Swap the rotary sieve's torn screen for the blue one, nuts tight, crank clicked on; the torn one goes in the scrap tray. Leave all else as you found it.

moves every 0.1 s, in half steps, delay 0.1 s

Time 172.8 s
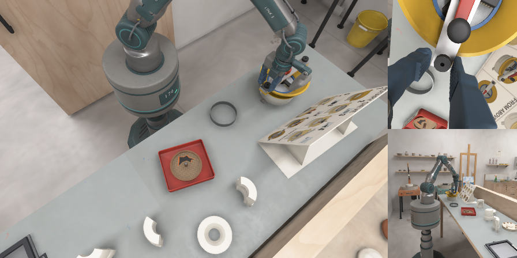C563 R577694398500600500575500434036e503571419

R502498516502380499500
R498498516500380500500
R495498517500380500500
R493498518500380498500
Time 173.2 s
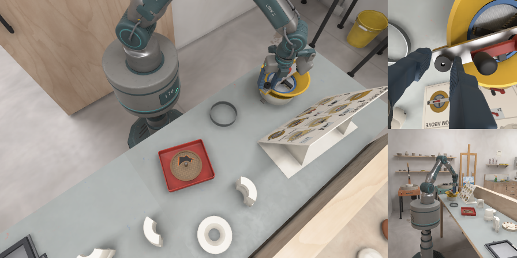C563 R578694402499600500598501518036e504571421

R488496513501380498500
R485496510500380500500
R482498508500380500500
R482498506500380500500
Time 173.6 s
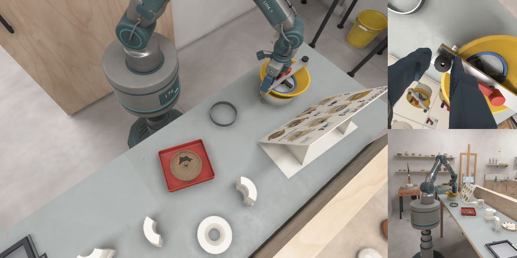C563 R576694404500600500547500588036e503570422

R479496502500380500500
R480496499500380500500
R480498493500380500500
R482498491500380500500
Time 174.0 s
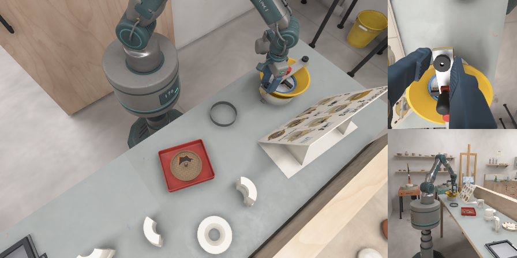C563 R572693405500600500461500592036e500568423

R486498488500380500500
R489496485497380500500
R490498483497380500500
R495498483500380500500
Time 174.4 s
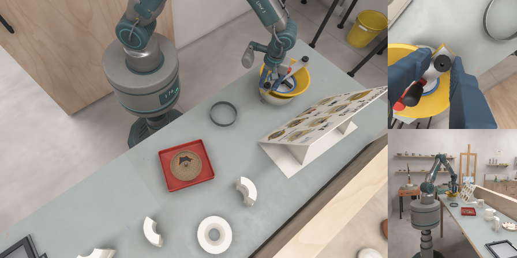C563 R570693402500600500404500527036e499567422

R501498484500380500500
R507500486500388500464
R504500493498428499500
R501498498
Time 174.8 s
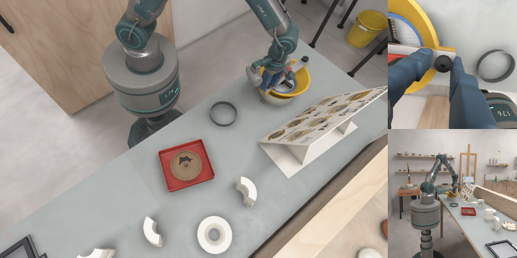C563 R571694399500600500415500447028e500568420

hold
hold
hold
R494496505500550500500
R492496512501600498500
